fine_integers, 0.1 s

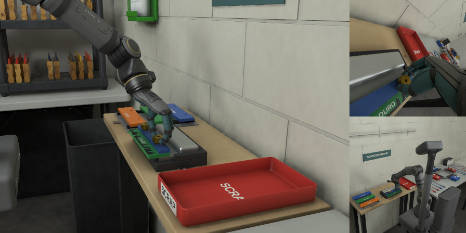R 495 -66 61, 0 0 -100, 41 -91 0, 19, tips 13 23 104, 20 54 105, 5 56 105. Base. Camera 245 -834 342, 34 90 -27, 94 -35 0
49520,-6598,6069,-30677,-6659,-17,1908,1345,2327,10421,1984,5407,10529,475,5584,10492,0,0,0

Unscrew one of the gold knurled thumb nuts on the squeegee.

49394,-6552,6148,-27459,-15219,-4,408,1419,4285,9716,1890,4597,10204,460,4700,10093,-13,9,1
